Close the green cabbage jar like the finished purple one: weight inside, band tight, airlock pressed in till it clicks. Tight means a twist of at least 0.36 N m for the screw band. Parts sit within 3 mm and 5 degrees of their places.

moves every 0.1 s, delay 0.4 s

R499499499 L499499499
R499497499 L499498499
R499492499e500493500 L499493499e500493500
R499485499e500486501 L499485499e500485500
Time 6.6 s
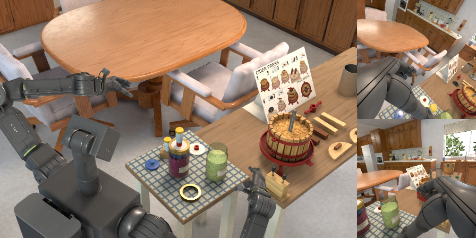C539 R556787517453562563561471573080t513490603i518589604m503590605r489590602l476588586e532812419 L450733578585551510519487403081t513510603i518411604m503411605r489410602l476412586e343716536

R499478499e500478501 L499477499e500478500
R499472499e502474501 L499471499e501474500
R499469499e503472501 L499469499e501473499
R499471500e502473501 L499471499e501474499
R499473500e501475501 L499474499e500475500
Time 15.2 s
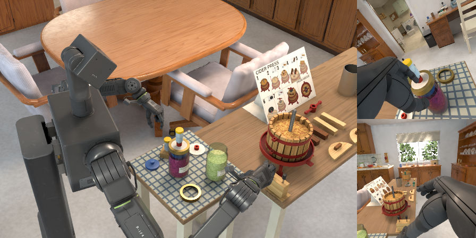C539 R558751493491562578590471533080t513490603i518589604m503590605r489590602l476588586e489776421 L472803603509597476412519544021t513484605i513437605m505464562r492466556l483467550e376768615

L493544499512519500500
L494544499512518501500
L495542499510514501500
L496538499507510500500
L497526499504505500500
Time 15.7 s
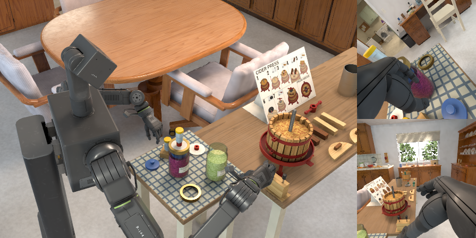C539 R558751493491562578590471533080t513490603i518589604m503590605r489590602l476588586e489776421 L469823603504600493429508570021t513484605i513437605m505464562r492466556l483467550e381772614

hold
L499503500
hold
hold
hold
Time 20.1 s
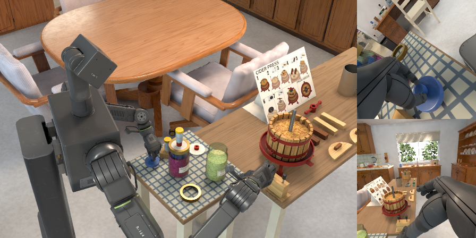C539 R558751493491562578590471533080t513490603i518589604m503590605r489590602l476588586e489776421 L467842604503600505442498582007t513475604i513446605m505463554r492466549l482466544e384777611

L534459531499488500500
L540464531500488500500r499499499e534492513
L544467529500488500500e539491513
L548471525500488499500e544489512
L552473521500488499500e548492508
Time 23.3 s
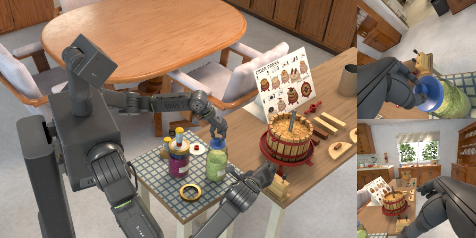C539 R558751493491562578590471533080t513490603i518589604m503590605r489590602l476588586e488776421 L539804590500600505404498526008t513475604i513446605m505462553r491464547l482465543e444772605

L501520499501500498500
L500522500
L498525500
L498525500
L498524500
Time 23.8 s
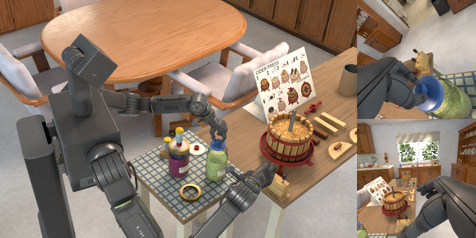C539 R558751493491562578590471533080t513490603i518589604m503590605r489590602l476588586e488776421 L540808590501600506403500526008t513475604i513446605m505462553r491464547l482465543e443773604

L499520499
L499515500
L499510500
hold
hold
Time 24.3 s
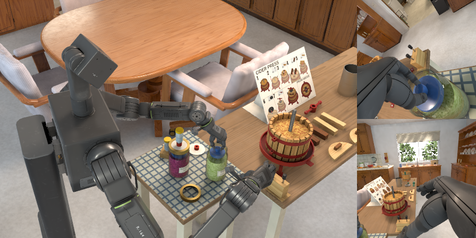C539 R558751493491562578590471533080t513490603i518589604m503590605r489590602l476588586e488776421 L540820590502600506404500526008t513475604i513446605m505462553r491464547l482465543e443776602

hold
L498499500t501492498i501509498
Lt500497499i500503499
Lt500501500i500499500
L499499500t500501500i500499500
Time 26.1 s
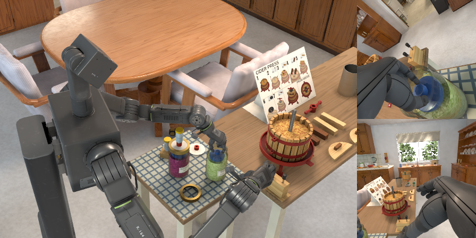C539 R558751493491562578590471533080t513490603i518589604m503590605r489590602l476588586e488776421 L540822590502600506403500526015t513480604i513441606m505463559r491465553l482467547e443777601

L478481543491484497500r500501501
L475497550490483497500l500501501
L474511552490482496500
L475521551490482496500
L476529548491482496500
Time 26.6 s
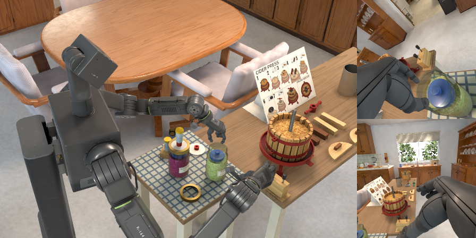C539 R558751493491562578590471533080t513490603i518589604m503590605r489590602l476588586e488776421 L537808596504600501401504515022t513484604i513437606m505463562r491465555l482466549e437775608

L477535544491482496500
L480541539491482496500
L482544533491483496500
L486547526492484497500
L489547519492485497500
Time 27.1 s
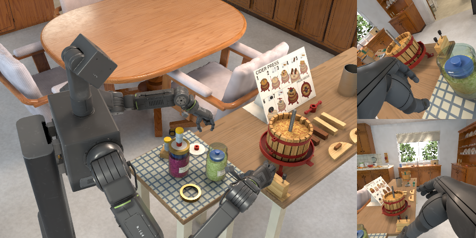C539 R558751493491562578590471533080t513490603i518589604m503590605r489590602l476588586e488776421 L526815618512599488401510487023t513485604i513436606m505463562r491466555l482467550e422778611

L493543512494487498500
L496537506495490498500
L498524502
hold
L499502499
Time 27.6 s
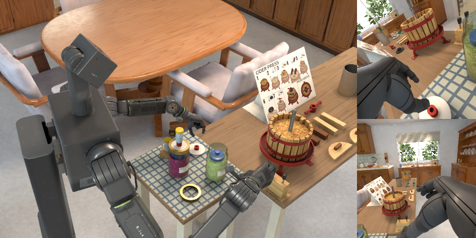C539 R558751493491562578590471533080t513490603i518589604m503590605r489590602l476588586e488776421 L519835630521595478409512461023t513485604i513436606m505463562r491466555l482467550e419783607

hold
hold
hold
hold
hold
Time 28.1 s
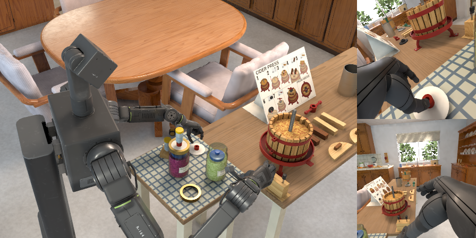C539 R558751493491562578590471533080t513490603i518589604m503590605r489590602l476588586e488776421 L519843631524594477411512455023t513485604i513436606m505463562r491466555l482467550e421784605

L500499499
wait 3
L499510500
L499521500
L499526500
L499524500t500498500i500503500
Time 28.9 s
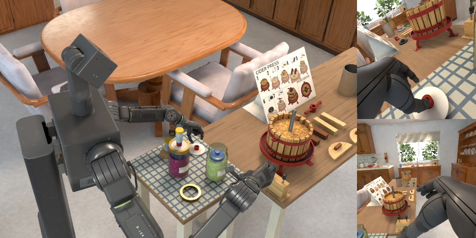C539 R558751493491562578590471533080t513490603i518589604m503590605r489590602l476588586e488776421 L519843631524594477411512455023t513485604i513436606m505463562r491466555l482467550e421784605

L499517500t500495500i500506499
L499512500t500498500i500502500
hold
hold
hold
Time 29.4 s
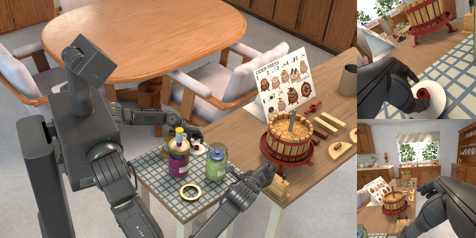C539 R558751493491562578590471533080t513490603i518589604m503590605r489590602l476588586e488776421 L519852631524594477411512455021t513484604i513438606m505463562r491466555l482467550e426785602

Lt500498500i500504500
Lt500496500i500506500
Lt500496500i500506500
Lt500496500i500506500
Lt500496500i500506500
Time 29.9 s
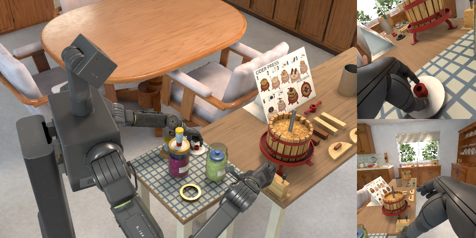C539 R558751493491562578590471533080t513490603i518589604m503590605r489590602l476588586e488776421 L519854631524594477411512455018t513482604i513439606m506463562r491466555l482467550e427785601

Lt500499500i500503499
Lt501495499i501507498
Lt501489497i502511496m500500497r500500498l501500498
Lt501486496i502513495
Lr500500497
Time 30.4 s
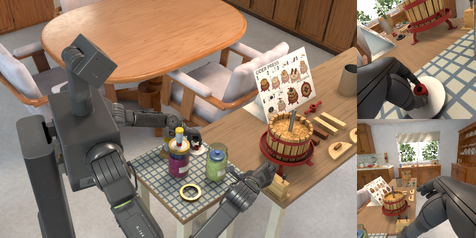C539 R558751493491562578590471533080t513490603i518589604m503590605r489590602l476588586e488776421 L519854631524594477411512455012t513479605i513446606m506463562r491466555l482467550e427785601

Lt501486496i502514496m500500497l501500498
Lt500486496r500500498
Lm500500497r500500498l500500498
hold
L499496499m500500498r500500498l500500498
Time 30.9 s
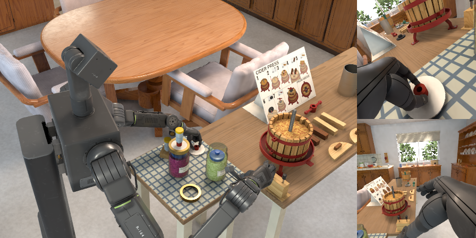C539 R558751493491562578590471533080t513490603i518589604m503590605r489590602l476588586e488776421 L519854631524594477411512455010t513477604i513447605m506463559r492466552l483467548e427785601

L499481499
L499463500m500500498r500499498l500499498
L498447500
L498439499
L498436499t502486496m500499498r500499499l500499499
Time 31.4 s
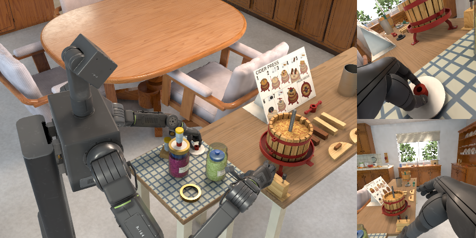C539 R558751493491562578590471533080t513490603i518589604m503590605r489590602l476588586e488776421 L519852631524594477411512455010t512477604i513447606m506463555r492467550l482467545e426785602

L501435496
L507440484e497490513
L513448470
L519457458499502500500r500499499
L523465451
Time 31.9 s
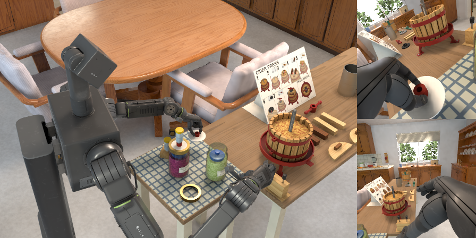C539 R558751493491562578590471533080t513490603i518589604m503590605r489590602l476588586e488776421 L519826631524594478412512455010t513477604i513447606m506462553r492465548l482466543e416782609

L525472447
L526477445500501500500
L526483446500502500500
L524489449
L520500457
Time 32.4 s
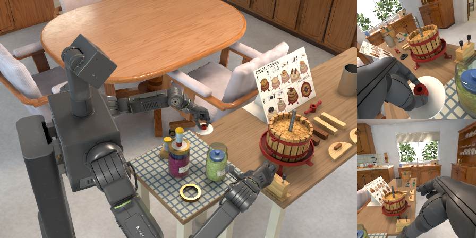C539 R558751493491562578590471533080t513490603i518589604m503590605r489590602l476588586e488776421 L528808614523594477411511456010t513477604i513447606m506462552r492464547l482465543e422781608

L515508467499501500500
L508509480
hold
L499501498
hold
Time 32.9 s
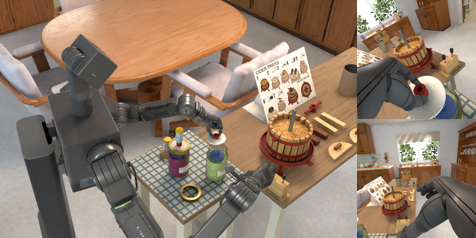C539 R558751493491562578590471533080t513490603i518589604m503590605r489590602l476588586e488776421 L539805593523594476410511458010t513477604i513447606m506462552r492464547l482465543e434784599

hold
hold
hold
L499500501
L498500502
hold
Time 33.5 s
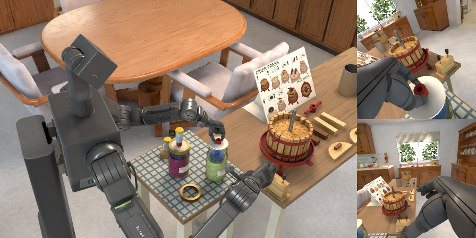C539 R558751493491562578590471533080t513490603i518589604m503590605r489590602l476588586e488776421 L540806590523594476410511458010t513477604i513447606m506462552r492464547l482465543e435784597

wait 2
L499506500501500500500
L499513500
L499516500
L499515500
L499511500
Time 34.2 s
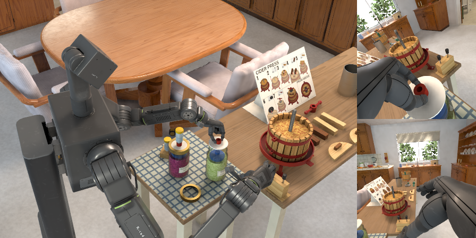C539 R558751493491562578590471533080t513490603i518589604m503590605r489590602l476588586e488776421 L540807591523594476410511458010t513477604i513447606m506462552r492464547l482465543e435784597

L499508500
L499505500
L499504500
hold
L498501500
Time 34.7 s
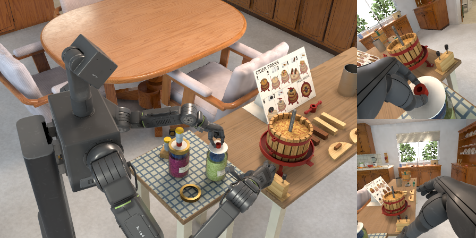C539 R558751493491562578590471533080t513490603i518589604m503590605r489590602l476588586e488776421 L540813591522595476410511458010t513477604i513447606m506462552r492464547l482465543e434786596

hold
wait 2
Lt500493499i501507498
Lt499500500i500501500
Lt500501500i500499500
Lt500501500i500498500
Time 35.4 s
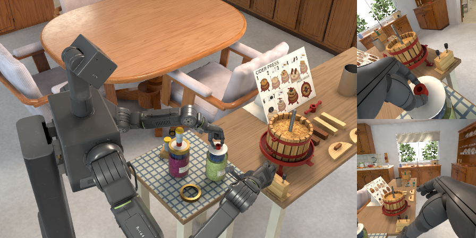C539 R558751493491562578590471533080t513490603i518589604m503590605r489590602l476588586e488776421 L540814591522595476410511458010t513477604i513447606m506462552r492464547l482465543e434786595

Lt500502500i500498500
Lt500503500i500497500
Lt500506500i500493500m500501504r500500501l500500502
Lt500507500m500501505r500502505l500501503
Li499497500m500500505r500501504l500501505
Lt499505500m500500505
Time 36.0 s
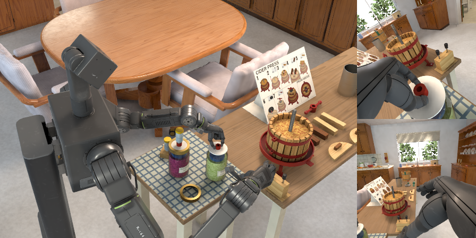C539 R558751493491562578590471533080t513490603i518589604m503590605r489590602l476588586e488776421 L540814591522595476410511458014t513480604i513445606m506462552r492464547l482465543e434786595

L499493496501501500500m500500505r500500502
L501481489502503501500i500500499m499501504l500500501
L500479475504506501500t499505500i500495499m499500502r500500502l500500501
L498490459506510502500t500508500i500489500m500500501
L492507449508512503500t500513500i500484500r500500502l501500501
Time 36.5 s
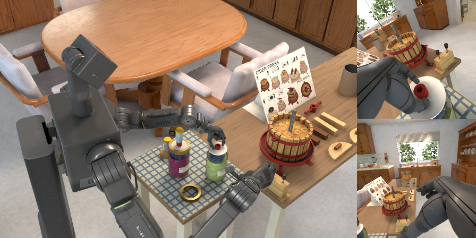C539 R558751493491562578590471533080t513490603i518589604m503590605r489590602l476588586e488776421 L540814591522595476410511458023t513486604i512439606m506463559r492465551l482466548e434786596

L484520447508514503500t500516500i500483500r500501502l501501501
L475529452508514503500t500515499i500483499r500500501
L466534461508514503500i500488498r500500501
L460537471508514503500e474509501
L456540481508514503500
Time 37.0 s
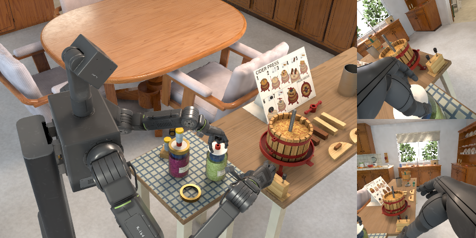C539 R558751493491562578590471533080t513490603i518589604m503590605r489590602l476588586e488776421 L539811576517597482405511471041t512498605i512426606m505463562r492466554l482467549e436787591

L455541489508514504500t500501500
L457541495507513504500
L464539499506512503500
L474537501505509502500
L483529502503506501500
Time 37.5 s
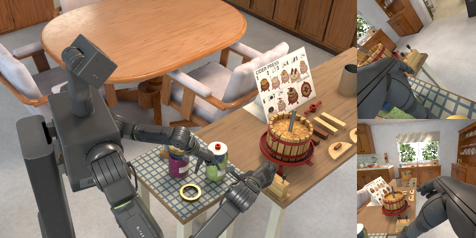C539 R558751493491562578590471533080t513490603i518589604m503590605r489590602l476588586e488776421 L524828561509599492401509493060t512510603i512411604m506463562r492466555l482467550e425792591

L492516502502503501500
hold
hold
hold
hold
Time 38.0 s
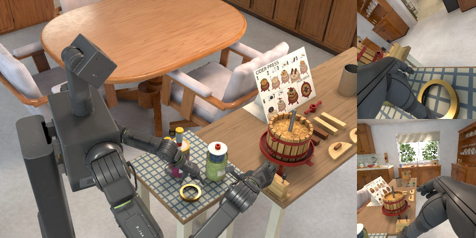C539 R558751493491562578590471533080t513490603i518589604m503590605r489590602l476588586e488776421 L511844560505600499400505508061t512510603i512411604m506463562r492466555l482467550e417792593

Lt500501500i501498500m500500502
Lt500507497i502492496m499495514r499500506l500500502
Lt500514492i504485491m498471532r498489529l500498518
Lt498518489i504483489m498445531r496457541l496476536
Lt500514488i503485488m499435513r497433528l492442528
Lt501508492i502490491m500455498r500435504l490433504
Lm500476492r501462491l495450484
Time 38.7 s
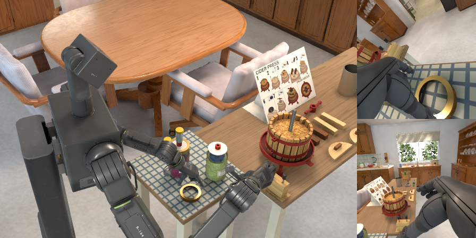C539 R558751493491562578590471533080t513490603i518589604m503590605r489590602l476588586e488776421 L511844561504600500400504509067t512514602i514408603m505461571r491466559l482468551e417792593

Lr501484492l500479484
L498500500t500500501i500503502m500499501r500499500l502497497
L499508500t500494506i500509507m500507507r500504504l503503503
L499520500t500489508i500511508m500510508l502507507
L499527500t500492507i500503502m500501500r500505504l501503503
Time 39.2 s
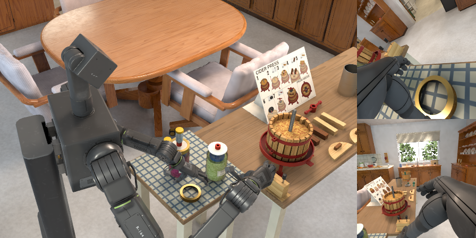C539 R558751493491562578590471533080t513490603i518589604m503590605r489590602l476588586e488776421 L511844561504600500400504509081t513531589i518390590m503392592r489393590l473398574e417792593

L499528500t500502498i500500499m500499499
L499522500t500502499i500502502m500503502r500505503l500502502
L499516500t500500499m500505504
L499508500
L499503500t500497502
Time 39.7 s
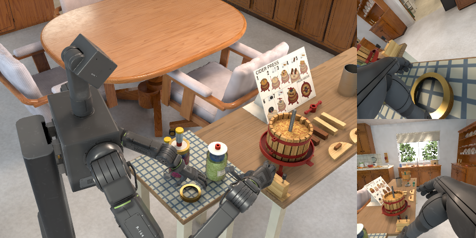C539 R558751493491562578590471533080t513490603i518589604m503590605r489590602l476588586e488776421 L511851560504600500400504509081t513522597i518398596m503397596r489396594l476402577e418794590

Lt500497502
Lt500486506i500509503m500505501
Lt500501499i500503501m500501500r500501501l500501501
Lt500499501i500502501m500502502r500503502l500502502
Lt500493503i500503502m500501501l500502502
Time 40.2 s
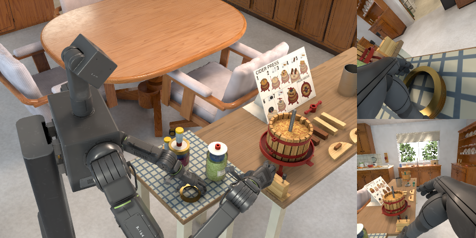C539 R558751493491562578590471533080t513490603i518589604m503590605r489590602l476588586e488776421 L511857560504600500400504509081t513522597i517401599m503401600r489400596l476404579e418794588

Lt501473507i500513504m500507502
Lt500502500i500499500m500501501
Lt500499500i500503501m500502501r500504503l500504503
Lt500491502i500509503m500503501r500506504l500506504
Lt500486503i500507502r500500499l500500499
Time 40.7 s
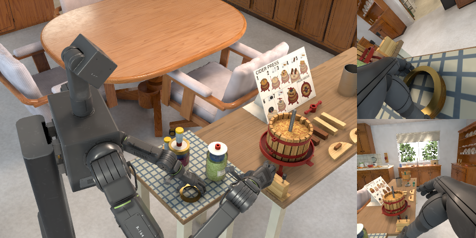C539 R558751493491562578590471533080t513490603i518589604m503590605r489590602l476588586e488776421 L511857560504600500400504509081t513513601i517407602m503404601r490403598l476406581e418794588

Lt500482503i500511504m500506502r500506501l500504503
Lt502466501i499521504m500510502
Lt503455497i499529504m500513502
Lm500514502
Lt502455496i498531505m501516502r500503501l500502501
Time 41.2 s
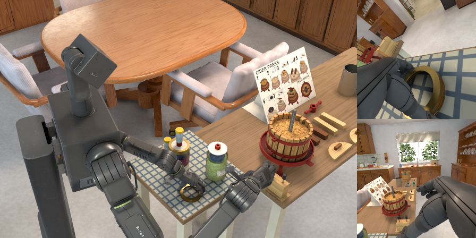C539 R558751493491562578590471533080t513490603i518589604m503590605r489590602l476588586e488776421 L511857560504600500400504509081t512509603i518409602m503409603r490407600l476409583e418794588

Lr500510502
hold
Li498532504r501508501
L499496501
L499480501500498500500
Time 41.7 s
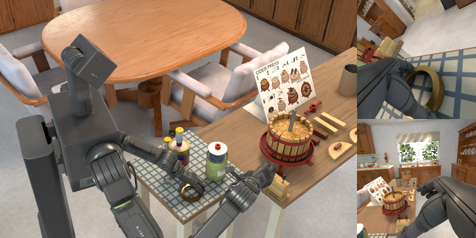C539 R558751493491562578590471533080t513490603i518589604m503590605r489590602l476588586e488776421 L511856560504600500400504509081t513506604i518408603m503409604r489413602l476417588e418794588

L500462501500496500500
L501447502500494500500
L503441504500493500500e504494512
L506439508499492500500t499455495l500498499
L510439511499492500500
L514441515500492500500
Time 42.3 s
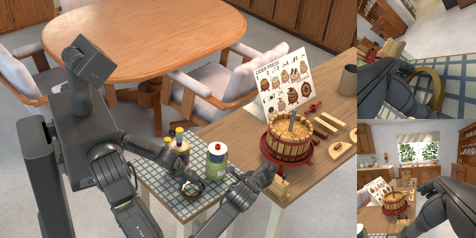C539 R558751493491562578590471533080t513490603i518589604m503590605r489590602l476588586e488776421 L511848561504600500400504506081t514506604i518408603m502409604r489413602l476417588e417794590

L518443519500492500500
L523447524500492500500
L527453528500492500500t498456495i498533504m503517501r502509502
L533462533500492500500
L536472537500492500500
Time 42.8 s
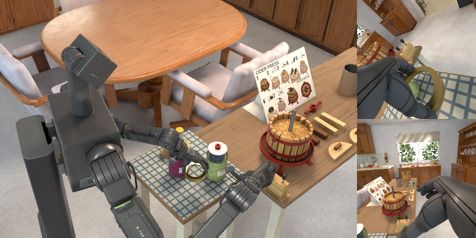C539 R558751493491562578590471533080t513490603i518589604m503590605r489590602l476588586e488776421 L515822565505600500400505494081t514506604i518408603m502409604r489413602l476415587e423790595

L537485539500492500500
L535497536500493499500
L528510529500494499500
L519517521501496499500
L509514512
